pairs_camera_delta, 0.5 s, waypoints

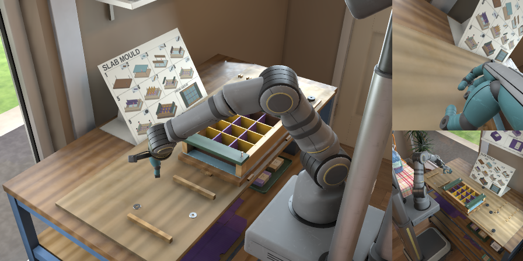R -117 117 1263, -1 83 56, -16 -55 82, 18, tips 14 18 90, 14 60 91, 5 36 62. Base. Camera 879, -1 -83 -56

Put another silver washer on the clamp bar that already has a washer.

position x=-50 y=+89 z=-41 rotation rx=+0.2 ry=-6.5 rz=-5.5 grip=+1 thumb thumb_x=+0 thumb_y=+0 thumb_z=+0 index index_x=+0 index_y=+0 index_z=+0 middle middle_x=+0 middle_y=+0 middle_z=+0
